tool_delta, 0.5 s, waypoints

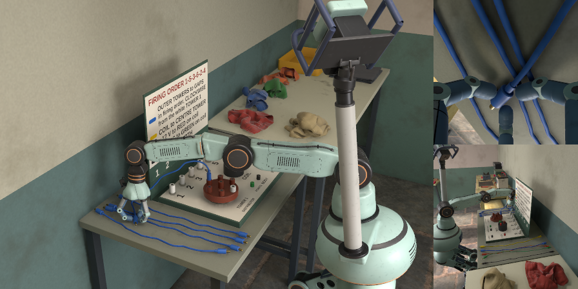R -282 1041 1400, -5 98 -20, 97 9 23, 26, tips 0 -21 133, 18 10 130, -18 11 133. Base. Camera 1048, 0 47 89, 100 0 0

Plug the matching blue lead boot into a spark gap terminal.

R501501503500500500494t500501500i496497502m502499499 B500500500
